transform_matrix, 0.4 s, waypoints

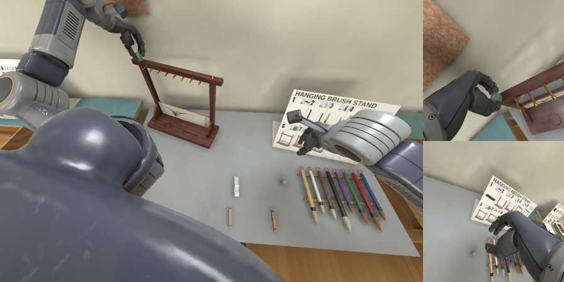R 443 -79 280, -1 0 -100, 100 0 -1, 28, tips 15 25 125, 24 68 126, 6 68 126, -10 40 66, -22 39 60. L 440 641 371, 0 0 -100, -96 -29 0, 20, tips 15 -29 125, 24 -63 126, 6 -64 126, -10 -40 66, -22 -39 59. Base. Head 34 57. Camera 91 40 675, 45 30 -84, 55 -83 0
right matrix: -0.001 1.000 -0.007 0.443 1.000 0.001 0.003 -0.079 0.003 -0.007 -1.000 0.280; gripper: 0.028; thumb: 0.015 0.025 0.125; index: 0.024 0.068 0.126; middle: 0.006 0.068 0.126; ring: -0.010 0.040 0.066; little: -0.022 0.039 0.060
left matrix: 0.289 -0.957 0.000 0.440 -0.957 -0.289 -0.004 0.641 0.004 0.001 -1.000 0.371; gripper: 0.020; thumb: 0.015 -0.029 0.125; index: 0.024 -0.063 0.126; middle: 0.006 -0.064 0.126; ring: -0.010 -0.040 0.066; little: -0.022 -0.039 0.059
base: 0.000 0.000 0.000
head: 0.585 1.001

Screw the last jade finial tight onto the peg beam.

right matrix: -0.001 1.000 -0.007 0.443 1.000 0.001 0.004 -0.079 0.004 -0.007 -1.000 0.280; little: -0.021 0.039 0.060
left matrix: 0.289 -0.957 -0.001 0.440 -0.957 -0.289 -0.005 0.642 0.005 0.003 -1.000 0.370; gripper: 0.002; thumb: 0.018 -0.055 0.116; index: 0.022 -0.052 0.122; middle: 0.006 -0.053 0.121; ring: -0.010 -0.040 0.063; little: -0.021 -0.040 0.057
